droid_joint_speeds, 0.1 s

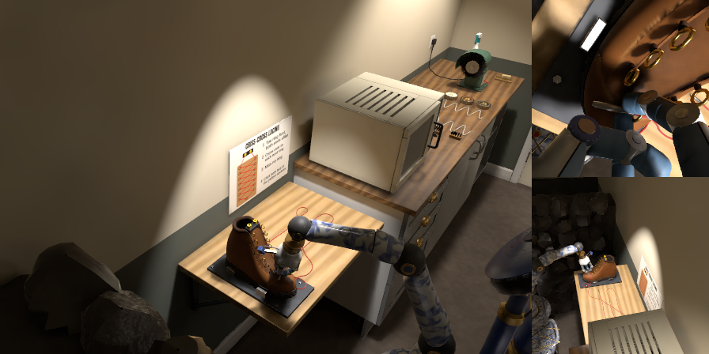R joints -6 20 7 71 -12 76 104, 589 65 906, 25 -11 -96, -1 -99 11, 18, tips 0 28 100, 8 6 147, -9 9 147. Torso joints 257. Base. Camera 121 1125 2038, 38 -75 -54, -87 -48 5

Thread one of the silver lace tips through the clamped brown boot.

[0.00, 0.00, 0.00, 0.00, 0.00, 0.00, 0.00, 0.98, 0.000, 0.000, 0.000, 0.009, -0.058, 0.007, -0.078, -0.073, 0.024, 0.000, 0.000, 0.000, 0.00]
